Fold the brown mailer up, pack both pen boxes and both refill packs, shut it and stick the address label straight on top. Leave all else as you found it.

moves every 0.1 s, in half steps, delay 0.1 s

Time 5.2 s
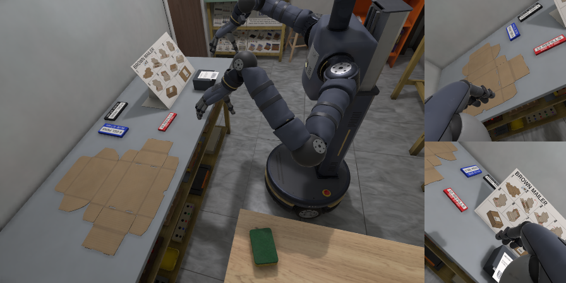C547 R500633510500600500400500509096t515488623i521606624m504606625r487607622l472604602e548605583 L489639408500600500600500491096t515512623i521394624m504394625r487393622l472396602e555635352

hold
R500496500 L500496500
R500488500e500488500 L500488500e500488500
R500474500e500474500 L500474500e502474500
R502462500e500462500 L502462500e500462500
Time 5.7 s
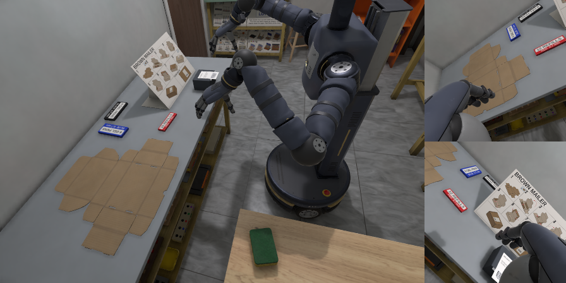C547 R500630510500600500400500509096t515488623i521606624m504606625r487607622l472604602e548602583 L489636408500600500600500491096t515512623i521394624m504394625r487393622l472396602e555632352

R502454500e500456500 L502454500e498458502
R502448500e500452498 L500448500e496454502
R500450500e500454498 L500450500e496454502
R500458500e500460500 L500458502e500460500
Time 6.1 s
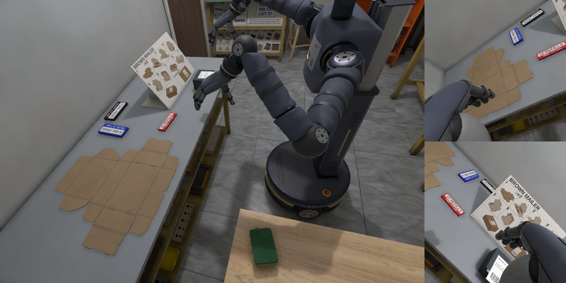C547 R500620510500600500400500509096t515488623i521606624m504606625r487607622l472604602e548593583 L489625408500600500600500491096t515512623i521394624m504394625r487393622l472396602e554622353

R500462500e500462500 L500462502e500460500
R500460500e500462500 L500460500e500460500
R500462500e500462500 L500462500e500462500
R500462500e500462500 L500462500e500462500
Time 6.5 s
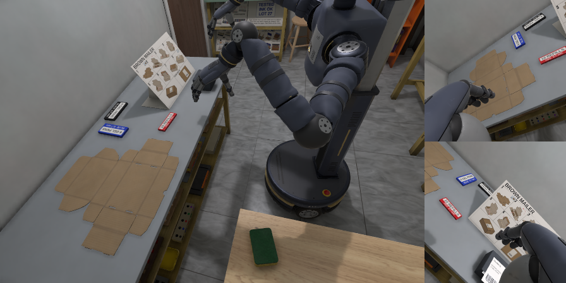C547 R500612510500600500400500509096t515488623i521606624m504606625r487607622l472604602e548586583 L489618408500600500600500491096t515512623i521394624m504394625r487393622l472396602e554616353

R500464500e500462502 L502464500e500464500
R500460502e500460500 L502460500e500460500
R500458502e500460500 L500458500e500458500
R500460500e500460500 L500458500e500458500
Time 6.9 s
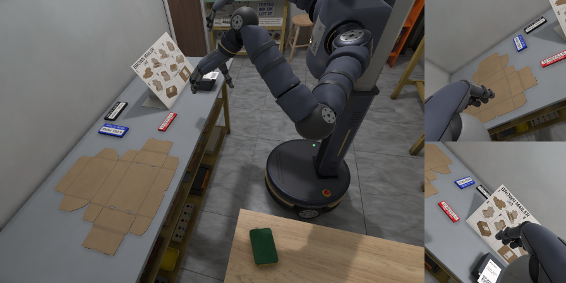C547 R500602510500600500400500509096t515488623i521606624m504606625r487607622l472604602e548575583 L489608408500600500600500491096t515512623i521394624m504394625r487393622l472396602e554605353

R500462500e500460500 L500462500e500460500
R500462500e500460500 L500462500e502462500
R500468500e500462502 L500468500e504462498
R502478500e500472502 L500478502e506470496
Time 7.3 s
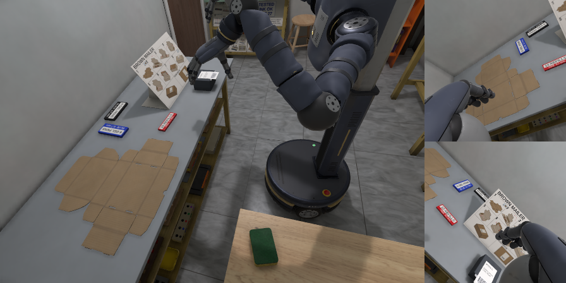C547 R500594510500600500400500509096t515488623i521606624m504606625r487607622l472604602e548567583 L489600408500600500600500491096t515512623i521394624m504394625r487393622l472396602e554597353

hold
hold
hold
hold
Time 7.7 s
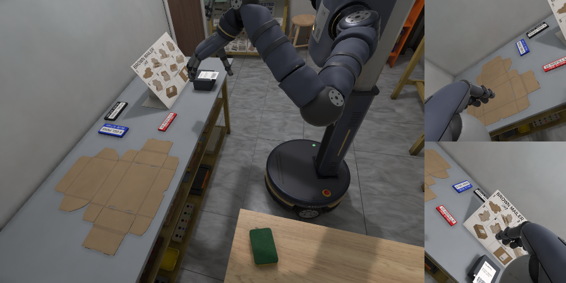C547 R500593510500600500400500509096t515488623i521606624m504606625r487607622l472604602e548565583 L489599408500600500600500491096t515512623i521394624m504394625r487393622l472396602e555595352

hold
L502498500
B501500505
B504500514
B507500525
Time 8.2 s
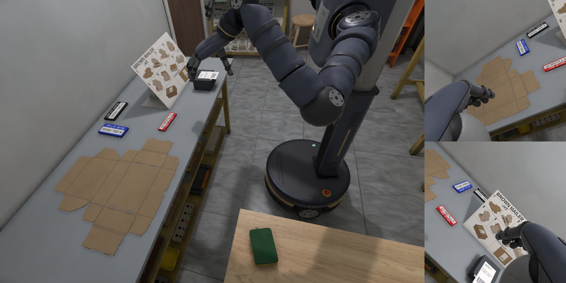C547 R500593509500600500400500508096t515488623i521606624m504606625r487607622l472604602e546565582 L490599407500600500600500492096t515512623i521394624m504394625r487393622l472396602e556595351

R496500496 L498502496 B510500534
B513500543
L500500496 B516501552
R500500498 B517501560
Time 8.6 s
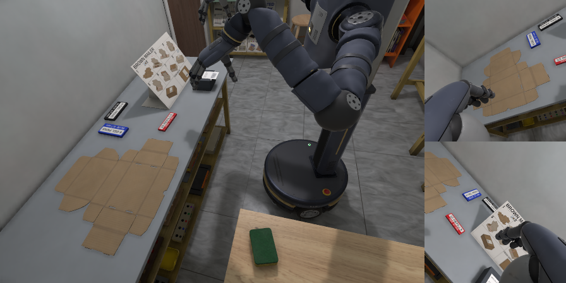C547 R493593498500600500400500499096t515488623i521606624m504606625r487607622l472604602e533565575 L492599395500600500600500501096t515512623i521394624m504394625r487393622l472396602e563595346

B519501565
L502500498 B521501570
R500500498 B522502575
L500500498 B523502578
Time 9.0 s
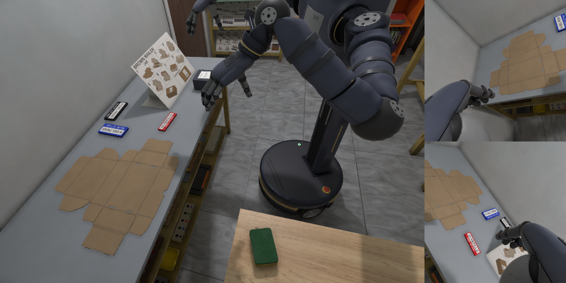C547 R482593468500600500403500477096t515488623i521606624m504606625r487607622l472604602e500565549 L504599368500600500597500523096t515512623i521394624m504394625r487393622l472396602e588595335

B524502579
B524502579
B523502579
R502498500 B523502577
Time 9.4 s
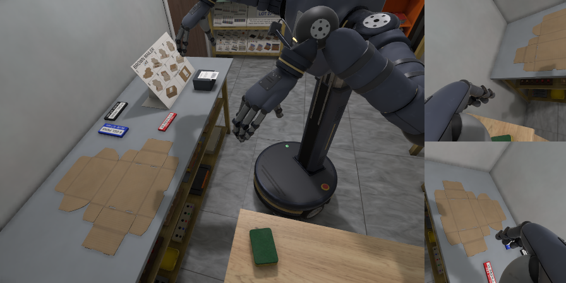C547 R477593438500600500410500457096t515488623i521606624m504606625r487607622l472604602e481565525 L521599345500600500590500543096t515512623i521394624m504394625r487393622l472396602e606595331

B522502573
B521502569
B519501563
B517501556
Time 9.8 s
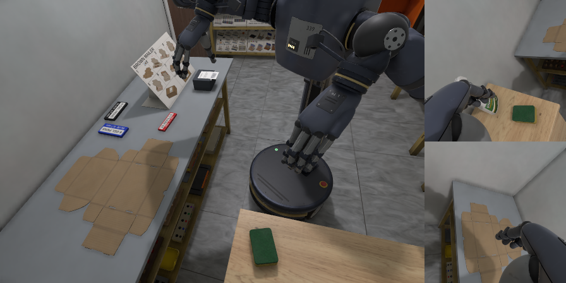C547 R480593406500600500422500437096t515488623i521606624m504606625r487607622l472604602e464565492 L543599325500600500578500563096t515512623i521394624m504394625r487393622l472396602e629595331

B514501549
R500498504 B512501542
L500498502 B509501532
R500500504 L498498502 B506501522
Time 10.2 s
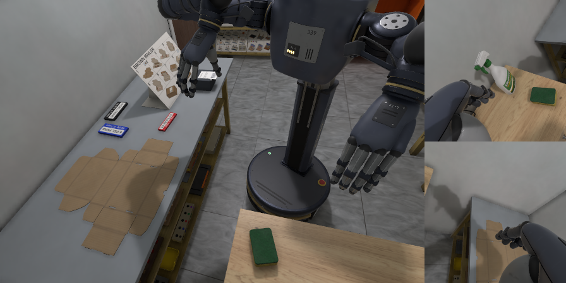C547 R486593383500600500433500425096t515488623i521606624m504606625r487607622l472604602e456565464 L562599314500600500566500575096t515512623i521394624m504394625r487393622l472396602e647595334

R498500504 B503501512
L496498504 B503501502
B505500492
R498500502 B511500481
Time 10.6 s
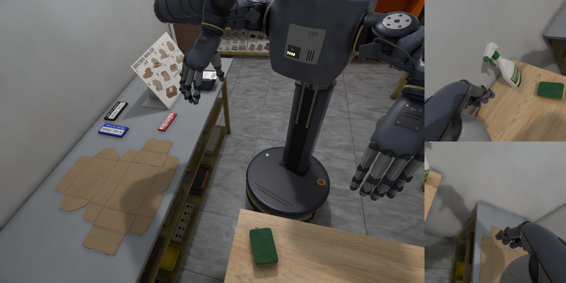C547 R487593380500600500436500424096t515488623i521606624m504606625r487607622l472604602e454565461 L565599312500600500564500577096t515512623i521394624m504394625r487393622l472396602e647595333

L498502498 B518500469
L494502498 B524500458
R492504498 L492502498 B529499448
R494502502 B534498439
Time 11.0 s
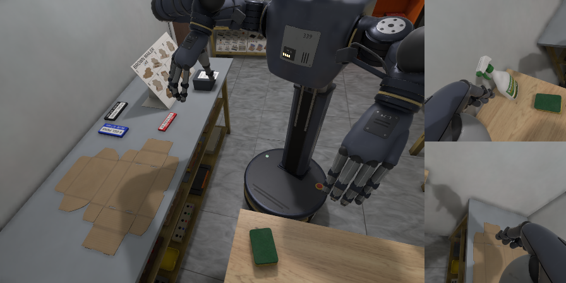C547 R477593382500600500430500429096t515488623i521606624m504606625r487607622l472604602e451565466 L550599309500600500570500572096t515512623i521394624m504394625r487393622l472396602e634595325

L494500502 B538498433
B542497428
B545497422
B547496419
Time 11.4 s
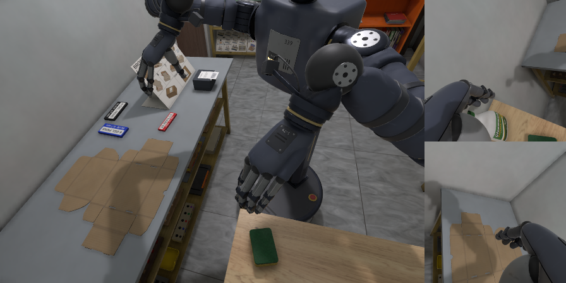C547 R449593395500600500416500446096t515488623i521606624m504606625r487607622l472604602e441565485 L503599308500600500584500554096t515512623i521394624m504394625r487393622l472396602e583595302

B548496418
R498500506 B548496419
B547496421
L502498504 B546496423
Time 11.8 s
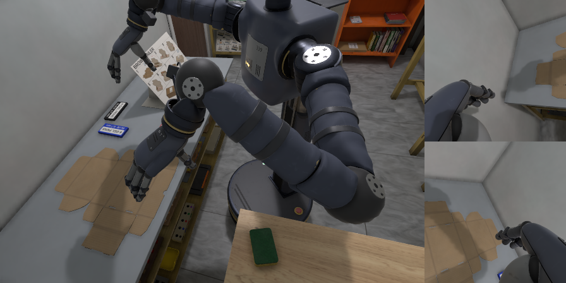C547 R425593413500600500406500465096t515488623i521606624m504606625r487607622l472604602e436565500 L459599316500600500593500536096t515512623i521394624m504394625r487393622l472396602e543595295

B544496428
R502500500 B540497435
B536497443
B532498450
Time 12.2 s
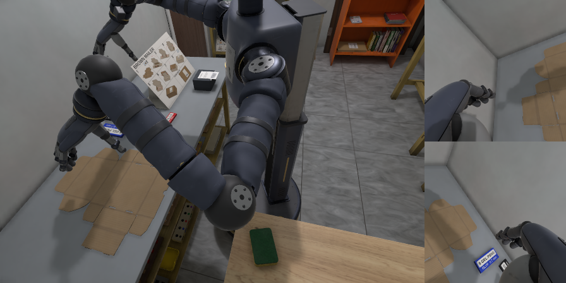C547 R404594437500600500401500486096t515488623i521606624m504606625r487607622l472604602e435566519 L416599334500600500599500514096t515512623i521394624m504394625r487393622l472396602e493595295

L506498498 B526498458
R504498498 B520498468
L506498498 B514499478
B508499489
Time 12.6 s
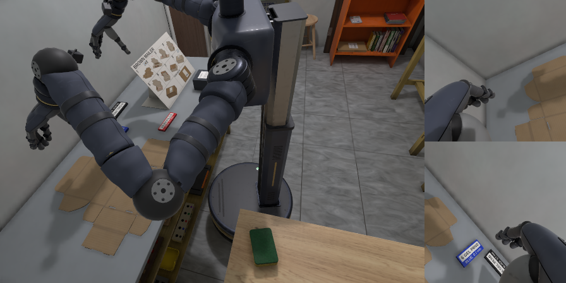C547 R395594453500600500400500500096t515488623i521606624m504606625r487607622l472604602e436566530 L393599350500600500600500500096t515512623i521394624m504394625r487393622l472396602e464595301

R504496496 L506498494
hold
hold
R500500500
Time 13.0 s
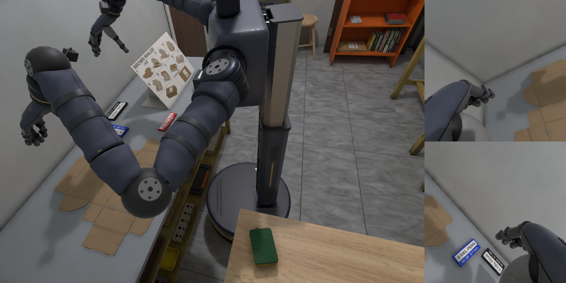C547 R394593455500600500400500501096t515488623i521606624m504606625r487607622l472604602e436565531 L390599351500600500600500499096t515512623i521394624m504394625r487393622l472396602e460595301

hold
L498500502
hold
hold
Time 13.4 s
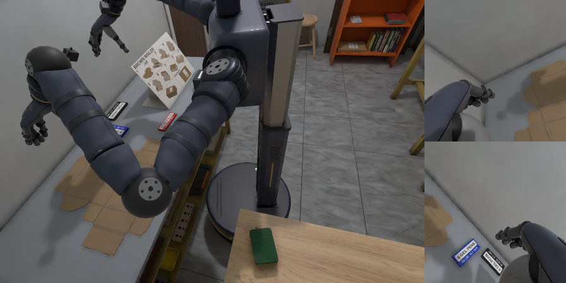C547 R393593455500600500400500502096t515488623i521606624m504606625r487607622l472604602e436565531 L390599352500600500600500498096t515512623i521394624m504394625r487393622l472396602e460595301

B500500500
R500502500
R498506498500498500500
R496514492500494500500e492516496
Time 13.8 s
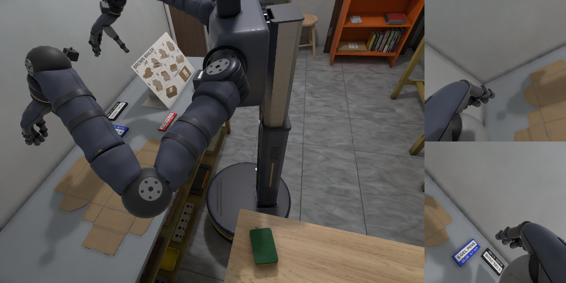C547 R394594455500600500400500501096t515488623i521606624m504606625r487607622l472604602e436566531 L390599352500600500600500498096t515512623i521394624m504394625r487393622l472396602e460595301

R494522486502492502500e486528492
R492530482502490502500e484534490
R492536480500486502500e484542488
R492544476500484502500e484552490
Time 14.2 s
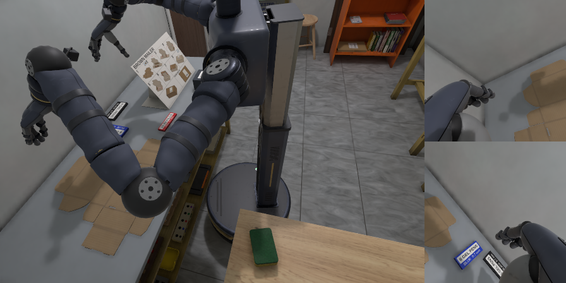C547 R392598452499600501400499496096t515488623i521606624m504606625r487607622l472604602e433571530 L390599352500600500600500498096t515512623i521394624m504394625r487393622l472396602e460595301

R493550472500484502500e482560484
R493554468500482502500e482568480
R495558464498480504500e486578482 Le500500500
R499562462496480506500e492586480
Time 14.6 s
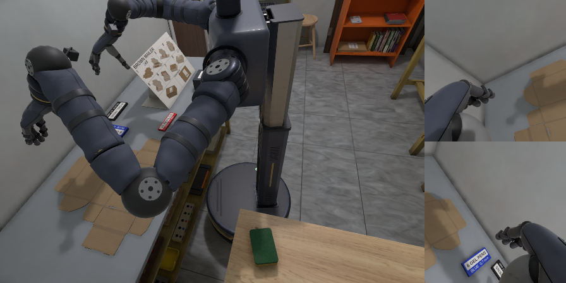C547 R391608446498600501401498483096t515488623i521606624m504606625r487607622l472604602e430583526 L390599352500600500600500498096t515512623i521394624m504394625r487393622l472396602e460595301

R501564464496482506500e498592480
R503566464496482506500e504598476
R505566464494484506500e512602476
R509566466494486506500e520604474
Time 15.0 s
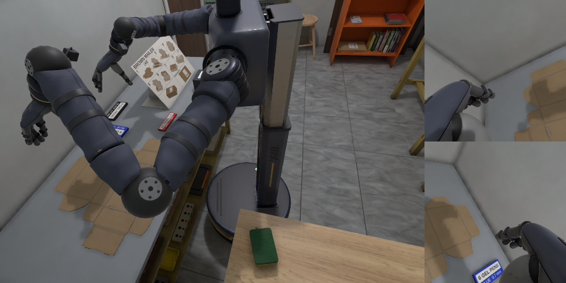C547 R390624436494600497406493468096t515488623i521606624m504606625r487607622l472604602e430609520 L390599352500600500600500499096t515512623i521394624m504394625r487393622l472396602e460595301

R511564470494488506500e530604475
R512564474492490506500e540604475
R514562480494492506500e548600475
R516560486494496506500e556596475
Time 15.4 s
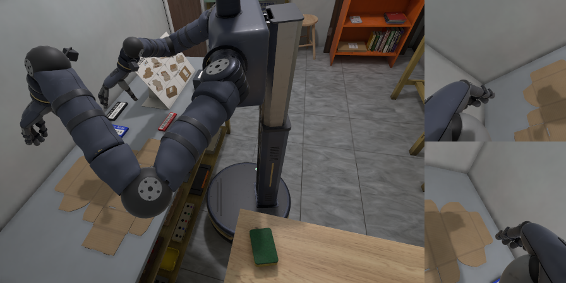C547 R392638430490599491409487460096t515488623i521606624m504606625r487607622l472604602e438631515 L390599352500600500600500498096t515512623i521394624m504394625r487393622l472396602e460595301

R516556492496500506500e562588475
R516556498498502506500e566580475
R516554502498502506500e570574477
R518552506500504504500e570566477
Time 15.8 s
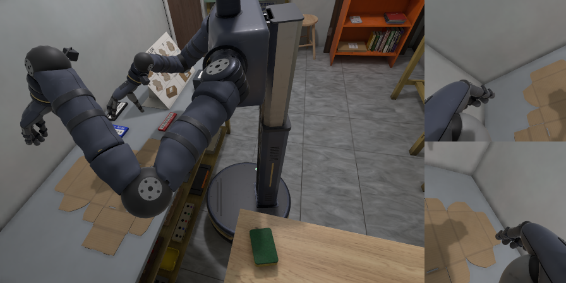C547 R395649429486598489410483460096t515488623i521606624m504606625r487607622l472604602e449645510 L390599352500600500600500498096t515512623i521394624m504394625r487393622l472396602e460595301

R518550512502506502500e570554477
R518546514502506502500e568546479
R518542516504506502500e562538483
R518536516504506500500e554532483
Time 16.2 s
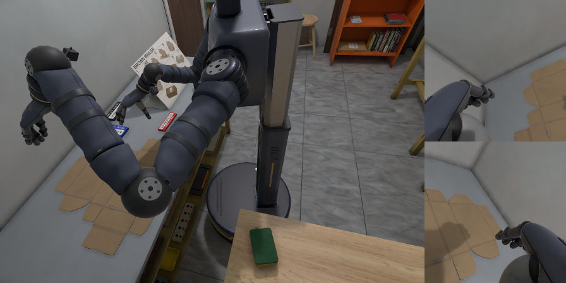C547 R399660431484598489409481463096t515488623i521606624m504606625r487607622l472604602e464657506 L390599352500600500600500498096t515512623i521394624m504394625r487393622l472396602e460595301

R516532514504506500500e548524485
R514526512504506500500e540518489
R510520512504504500500e530512491
R508514508e520508494
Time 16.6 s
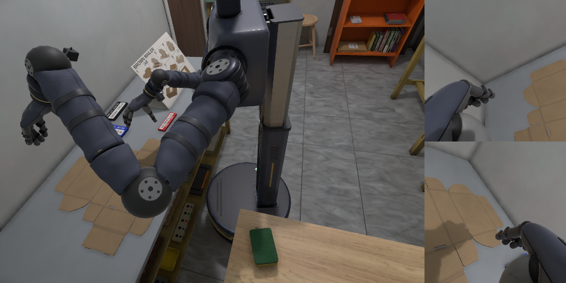C547 R403667435483598493407482467096t515488623i521606624m504606625r487607622l472604602e476664502 L390599352500600500600500498096t515512623i521394624m504394625r487393622l472396602e460595301

R504508504e510504496
Re504500498
hold
hold
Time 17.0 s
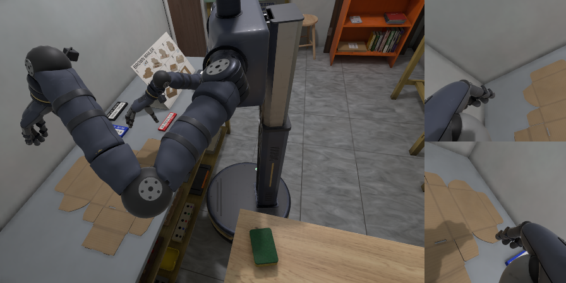C547 R403669435483598494407482467096t515488623i521606624m504606625r487607622l472604602e478664502 L390599352500600500600500498096t515512623i521394624m504394625r487393622l472396602e460595301

hold
Le498504502
Le488522510
Le476542522
Le469548527
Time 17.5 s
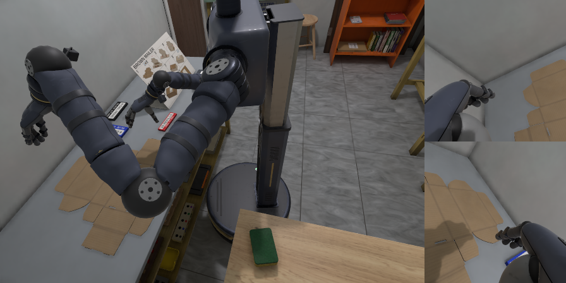C547 R403669435483598494407482467096t515488623i521606624m504606625r487607622l472604602e478664502 L390599352500600500600500498096t515512623i521394624m504394625r487393622l472396602e459597302

Le469544529
Le467546535
Le465546541
Le469540539
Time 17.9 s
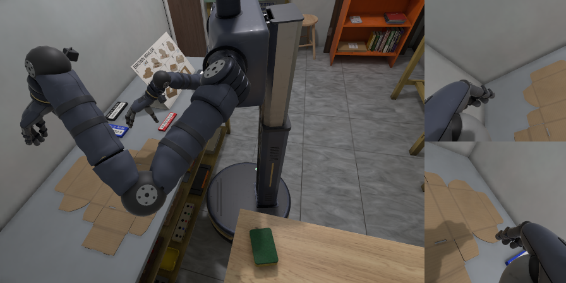C547 R403669435483598494407482467096t515488623i521606624m504606625r487607622l472604602e478664502 L390599352500600500600500499096t515512623i521394624m504394625r487393622l472396602e450610311

hold
hold
hold
R508512522500512496500t500505501i500495501m500494500r500494500l500496502 L504546486502508506500t500495501i500505501m500506500r500506500l500504502e557516463
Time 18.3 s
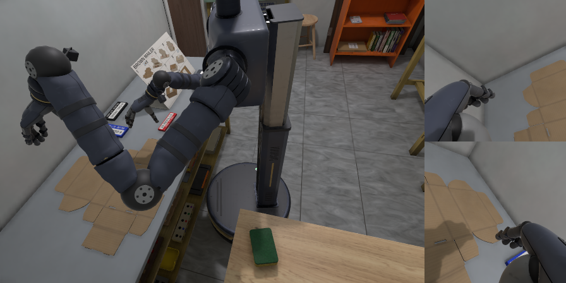C547 R403669435483598494407482467096t515488623i521606624m504606625r487607622l472604602e478664502 L390599352500600500600500499096t515512623i521394624m504394625r487393622l472396602e448612314

R515526546500524494500t500512501i500488501m500488500r500488500l500491505 L508592474504518510500t500489501i500512501m500512500r500512500l500509505e613534436
R519530552500528494500t500512501i500487501m500488500r500488500 L515608468506522512500t500488501i500513501m500512500r500512500e629540442
R517530550500526494500t500509500m500494500r500494500 L515602468506520514500t500487500i500511500m500512500r500512500l500506503e621542462
R513532552500526494500t500511501i500496501m500497500r500494500l501495502 L513602472504520514500t500488500i500511500m500512500r500512500l501509503e610544480
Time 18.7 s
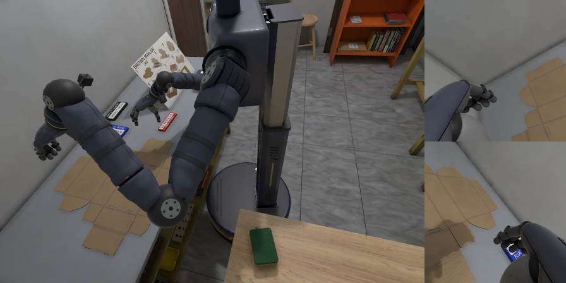C547 R406673443486599496403486481081t515499624i521594626m504596625r488596622l472597606e484665504 L391615347494600503599506488082t515502624i521406626m504404625r488404622l472403606e467618304

R513532552500526494500t500502500i500499500m500498500r500498500l501499500 L508604474504520512500t500488500i500511500m500512500r500512500l501510502e600548496
R515532552502526492500t500509500i500496500m500497500r500496500l500497501 L509606472506520512500t500487500i500511500m500512500r500512500l500510501e592554512
R517532552502526492500t501523498i500488500m500493500r500498500 L511608468506520512500t500489500i500511500m500512500r500512500l500513500e584558524
R515532552500526494500t500498500i500499500m500497500l500498501 L513612466504520512500t500490500i500512500m500512500r500512500l500512500
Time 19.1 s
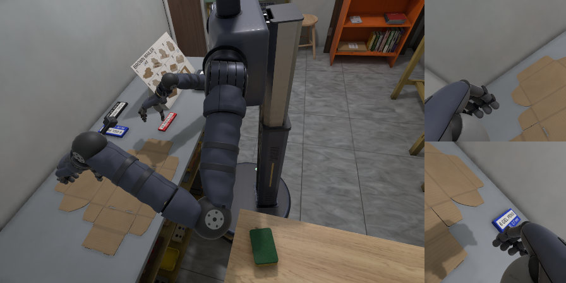C547 R410681456492600499400492503066t515509625i521589626m504592625r488591622l472593608e494666507 L393640341484598509594518472049t515485624i521421626m504421625r488421622l473416609e493632304

R515532554500526494500 L513612468504520512500t500491500i500512500m500512500r500512500l500513500
R515532556500526492500i500506499 L511610468504520514500t500491500i500506500m500505500r500505500l500505500
R515532554500526492500 L511608468504520514500t500497500i500505500m500505500r500504500l500505500
R515532552500528494500 L511610468504520512500t500496500m500502500l500503500
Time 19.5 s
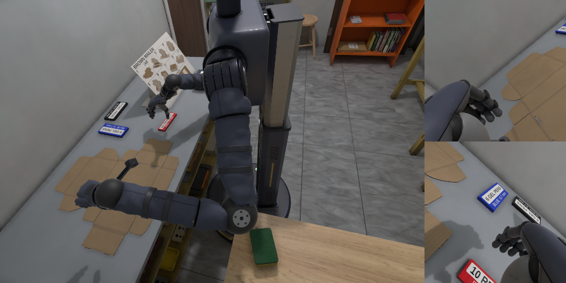C547 R413688468497600499403497522069t515505625i521589626m504589625r488590622l472591608e502666509 L395664334476596516587528459026t515474625i521433626m504433625r488433622l472429609e505641311

R515532550502526494500 L511610468504520512500t500495499i500505499m500503500
R509522536502518496500 L509608470504522514500t500499500i500501500m500501500
L509608470504522514500t500499500i500499500
L506596474502518510500
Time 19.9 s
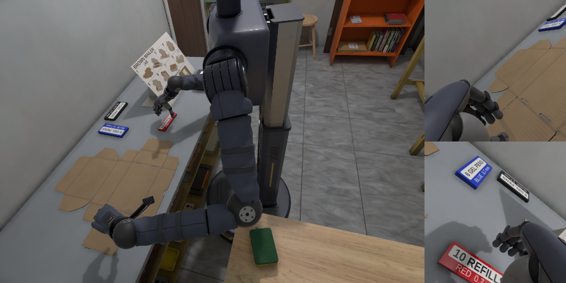C547 R416694477500600500407500538070t515504625i521589625m504589625r488590622l472591608e506666509 L397687327470592524576538447020t515471624i521437625m504436625r488434622l472432609e504649319

R500500498 L506582480502512508500
L504560488500508506500
L502542498
L500522500
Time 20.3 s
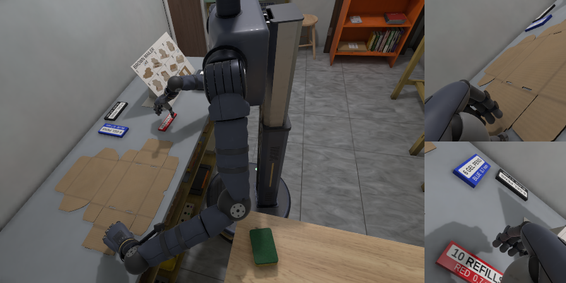C547 R416694477500600500407500538070t515504625i521589625m504589625r488590622l472591608e506666509 L398703324467590528569543442020t515471624i521435626m504436625r488434622l472432609e499652323

Lt499505501
Lt499507502
Lt499509502
L500514504t499510503
